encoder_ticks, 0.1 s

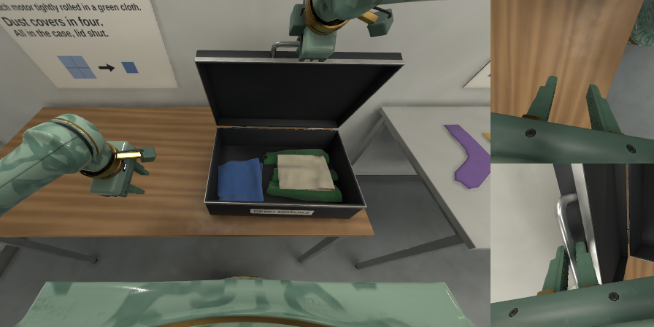R joints 122 33 -103 109 91 -89 20, 561 -123 450, 75 -1 -67, -67 2 -75, 12. L joints 31 59 -33 137 100 -124 9, 359 271 209, 24 -1 -97, -97 3 -24, 40. Torso joints 399. Base. Head 0 54. Camera 117 0 626, 58 0 -81, 0 -100 0
3440,2421,872,3293,3082,1037,2272,12,2396,2717,1667,3612,3183,636,2148,40,399,0,0,2048,2049,2667

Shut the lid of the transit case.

3422,2408,876,3245,3071,1056,2235,9,2396,2716,1667,3610,3183,636,2146,40,399,-14,0,2048,2049,2666
